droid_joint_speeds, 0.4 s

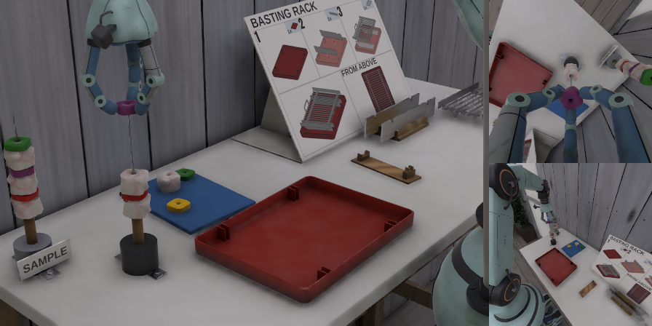R joints -38 22 82 -4 71 33, 421 319 263, -1 0 -100, 100 10 -1, 30, tips 0 -23 146, 20 12 146, -20 12 146. Torso joints 287. Base. Camera -360 940 618, 61 -67 -41, -74 -67 -1

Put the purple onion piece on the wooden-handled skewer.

[0.01, 0.09, 0.18, -0.01, -0.27, 0.01, 0.89, 0.000, 0.000, 0.000, 0.000, 0.000, 0.000, 0.000, 0.000, 0.000, 0.000, 0.000, 0.000, 0.000]
